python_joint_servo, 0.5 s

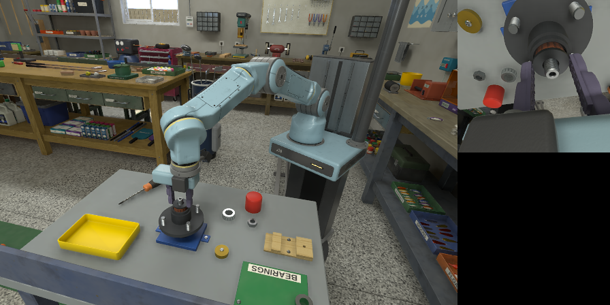R joints -4 64 4 46 -28 83 -49, 756 64 117, 0 0 -100, 53 -85 1, 36. Torso joints 578. Camera 1024 470 505, -63 -63 -46, -72 70 3
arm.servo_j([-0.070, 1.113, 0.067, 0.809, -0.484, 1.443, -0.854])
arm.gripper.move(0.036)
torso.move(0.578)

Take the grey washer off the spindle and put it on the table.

arm.servo_j([-0.071, 1.102, 0.064, 0.790, -0.493, 1.483, -0.872])
arm.gripper.move(0.000)
